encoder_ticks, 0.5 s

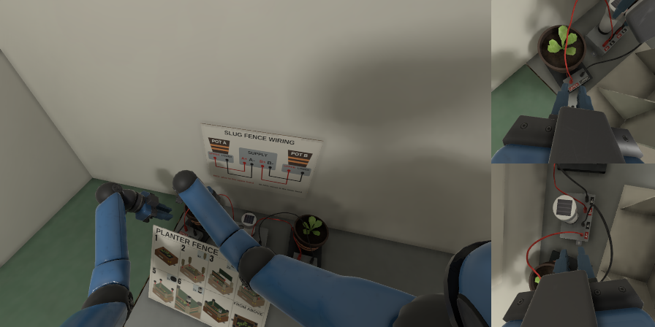R joints -29 37 66 -21 -112 122, 578 -23 1054, 2 -38 -93, -98 15 -8, 20. L joints 9 31 70 36 -99 -84, 632 168 1042, 9 -57 -82, -99 -15 -1, 20. Torso joints 826. Base. Camera 110 -18 1757, 70 -16 -69, -22 -98 0
1715,2471,2800,1803,773,3440,20,2145,2400,2846,2456,925,1095,20,826,0,0,2048

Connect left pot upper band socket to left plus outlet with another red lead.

1809,2430,3106,1869,770,3119,60,2150,2414,3018,2429,867,1255,60,826,0,0,2048
